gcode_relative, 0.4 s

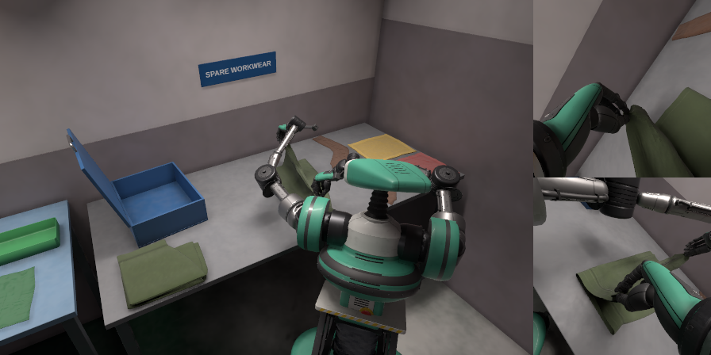R 368 242 112, -8 10 -99, 25 96 7, 1, tips 13 40 124, 21 52 126, 5 60 124, -13 51 122, -28 53 109. L 711 505 158, 7 29 -95, -86 -47 -21, 0, tips 16 -41 124, 22 -55 125, 3 -48 126, -12 -47 122, -27 -49 110. Base. Camera -825 -4 1003, 77 32 -55, 35 -94 -4

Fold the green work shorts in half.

T1 G91 G1 X11.5 Y-10.5 Z-13.9 A1.3 B2.9 C-1.0 S0.0
T2 G91 G1 X18.1 Y-19.4 Z-19.7 A3.2 B1.1 C1.7 S0.0
